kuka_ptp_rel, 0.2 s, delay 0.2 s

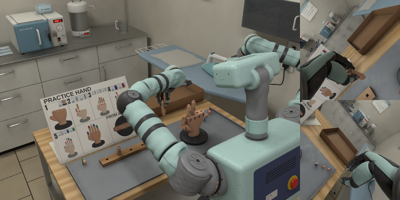R joints 95 98 -62 105 119 -85 52, 517 -365 274, 0 0 -100, 100 9 0, 28, tips 13 19 104, 18 60 105, 3 60 105. L joints 117 36 -85 86 101 -90 105, 580 -18 199, 0 0 -100, -100 1 0, 11, tips 13 -27 104, 18 -51 104, 3 -51 105. Torso joints 203. Base. Camera -397 649 881, 75 -45 -49, -53 -85 -3

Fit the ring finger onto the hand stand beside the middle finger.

R: PTP_REL {A1 0.04, A2 -0.06, A3 0.00, A4 0.01, A5 -0.02, A6 -0.06, A7 0.09}
R: GRIP(28.3)
L: PTP_REL {A1 3.46, A2 -6.90, A3 0.39, A4 -5.14, A5 3.10, A6 -2.37, A7 2.78}
L: GRIP(0.0)
L: SET_middle({middle_x 0.1, middle_y 1.0, middle_z -0.7})
